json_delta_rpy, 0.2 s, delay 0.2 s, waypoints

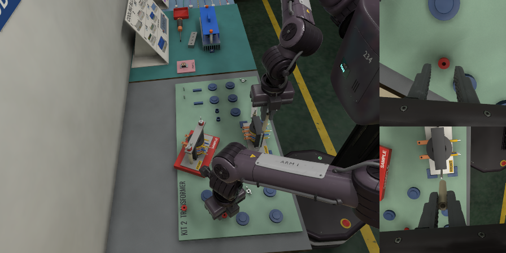R 383 60 1000, 0 0 -100, -100 -1 0, 12. L 539 292 834, 0 0 -100, -86 -50 0, 33. Base. Camera 587 587 1659, 4 -61 -79, -100 4 -9

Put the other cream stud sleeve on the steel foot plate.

{"right": {"position": {"x": 0.5, "y": -0.4, "z": 0.0}, "rotation": {"roll": 0.1, "pitch": 0.0, "yaw": -0.1}, "grip": 0.06}, "left": {"position": {"x": -0.8, "y": -1.7, "z": -0.3}, "rotation": {"roll": -0.1, "pitch": 0.1, "yaw": -0.4}}, "base": {"forward": -0.3, "left": 0.1, "turn_left": 0.0}}
